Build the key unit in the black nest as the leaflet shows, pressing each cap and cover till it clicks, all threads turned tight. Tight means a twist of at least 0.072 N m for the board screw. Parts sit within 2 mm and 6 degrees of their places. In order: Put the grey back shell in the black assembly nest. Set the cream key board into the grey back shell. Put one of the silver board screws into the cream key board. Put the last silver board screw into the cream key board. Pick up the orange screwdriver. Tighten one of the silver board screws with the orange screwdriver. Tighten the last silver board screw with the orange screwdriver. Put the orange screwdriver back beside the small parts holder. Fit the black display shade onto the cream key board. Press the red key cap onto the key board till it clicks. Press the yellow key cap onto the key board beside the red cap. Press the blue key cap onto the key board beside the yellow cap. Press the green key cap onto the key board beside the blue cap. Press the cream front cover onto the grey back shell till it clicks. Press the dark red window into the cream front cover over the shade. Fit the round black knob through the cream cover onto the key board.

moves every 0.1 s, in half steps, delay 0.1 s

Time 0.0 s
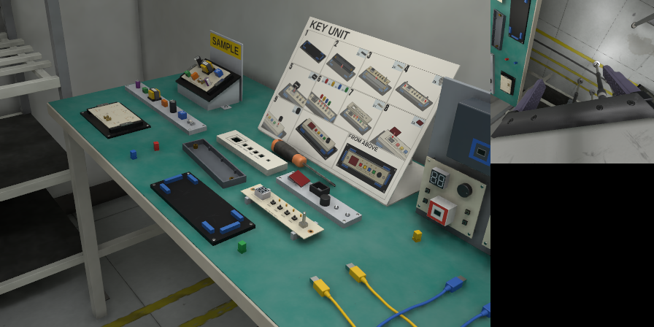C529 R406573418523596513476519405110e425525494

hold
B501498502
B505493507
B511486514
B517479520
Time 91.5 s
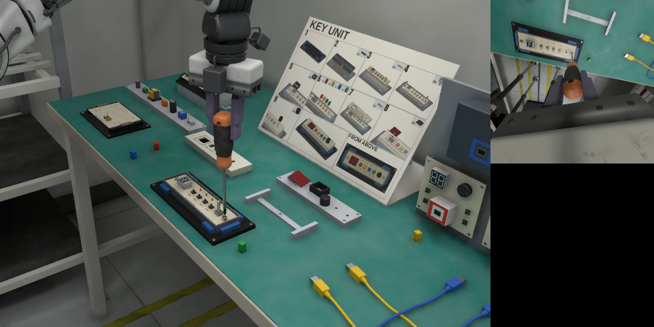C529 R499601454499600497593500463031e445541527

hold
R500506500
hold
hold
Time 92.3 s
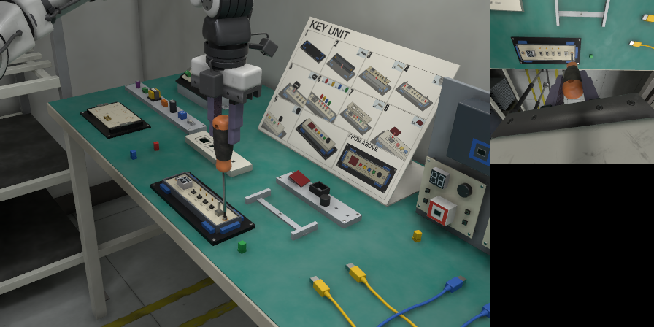C529 R499602454498600499562500422031e448547528

R499506502500618500500
R500506500500618500500
R500506500499620502500
R502506501499620502500
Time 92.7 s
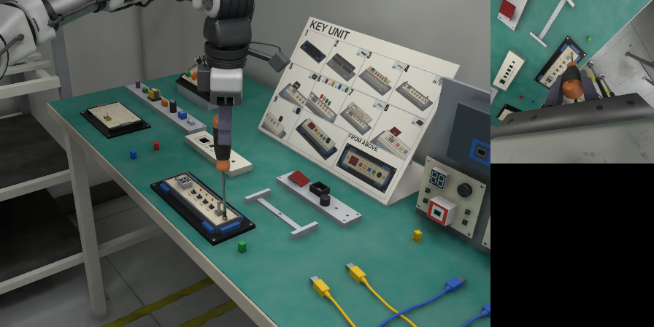C529 R499602454498600501482500402031e450553527

R499506502499618502500e506532502
R500506500500618500500e502508501
R500506500500620500500e496492502
R500506500499620502500
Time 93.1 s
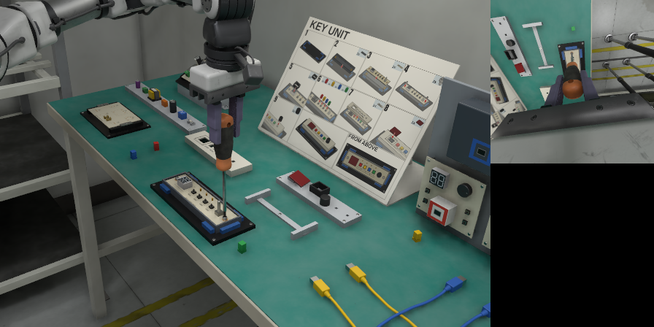C529 R499602454499600502414500450031e451555527

R500506500499618502500
R502506501499618502500e499502502
R500506500499618502500e495494504
R500506500500620500500
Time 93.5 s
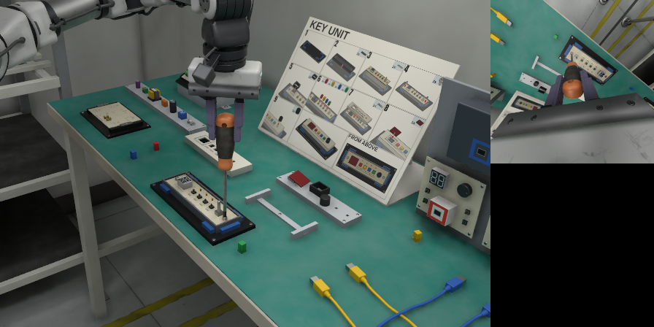C529 R499602455501600503405500532031e450556528

R501506498500620500500
R501506498499618502500
R500506500499618502500e494498505
R498506499497620501500
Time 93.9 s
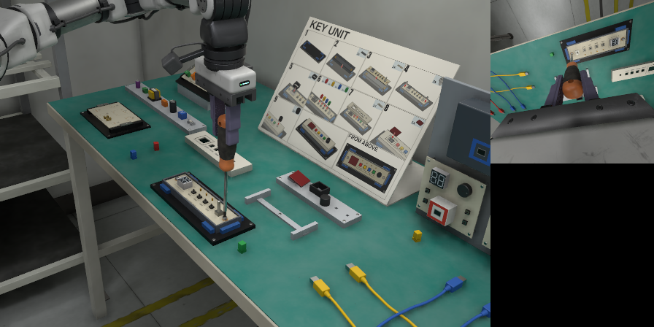C529 R499602454502600501462500593031e450558528

R498506499499620502500
R498504499500610500500
R500498500499570502500
R500492500499520502500
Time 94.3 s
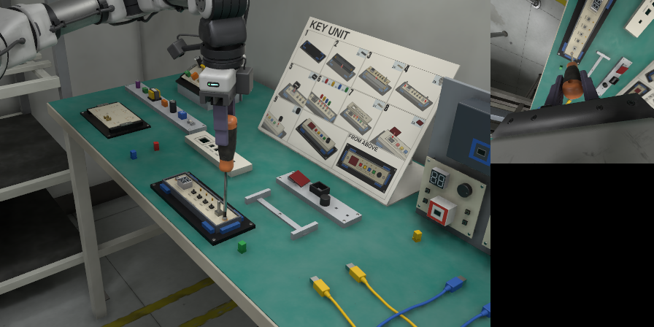C529 R499602454503600500532500595031e450561529

R500490500500460500500
R500492500500412500500
R499496502500388500500
R501498503500384500500
